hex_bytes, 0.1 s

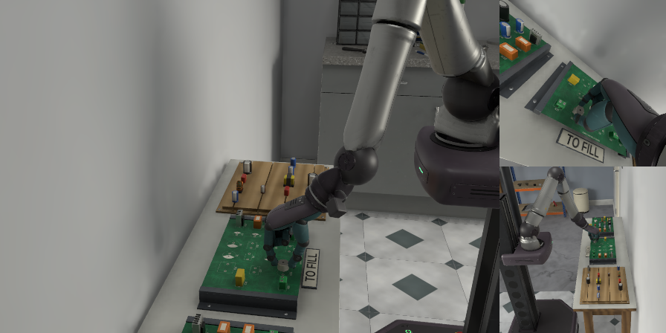R 60 545 820, -4 100 1, -98 -4 17, 9, tips 16 29 124, 16 62 126, 7 45 64, -10 43 57, -21 41 52. Base. Camera 586, 0 39 92, 100 1 0

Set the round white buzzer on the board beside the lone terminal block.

8027F9818800800800FFF800800800800800800800800800800800800800800800800800800
